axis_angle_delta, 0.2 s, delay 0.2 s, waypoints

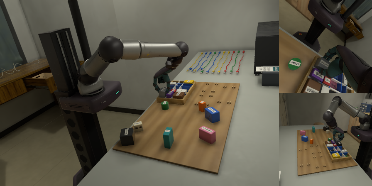R 418 146 852, 1 0 -100, -100 -1 -1, 33, tips 15 21 125, 21 69 125, 3 69 126, -10 40 66, -21 39 60. Base. Camera 861 -785 1300, -49 77 -40, 87 47 -17

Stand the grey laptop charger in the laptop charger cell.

position: 0.0 0.0 0.1; rotation: 0.54 0.47 -0.70 0.7; gripper: 3.4; thumb: 0.0 -0.1 0.0; index: 0.0 0.1 0.0; middle: 0.0 0.1 0.0; ring: 0.0 0.0 -0.2; little: 0.0 0.0 0.0
base: 0.0 0.1 0.0
